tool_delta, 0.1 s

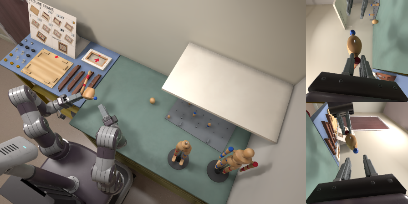R -287 1130 517, -49 -17 85, -5 -97 -22, 38. L -430 1150 604, 92 -12 38, 5 98 19, 20. Base. Camera 1284, 0 90 44, 100 0 0

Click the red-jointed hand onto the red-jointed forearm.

R500500500500500500500 L507499509503495502480 B500500500
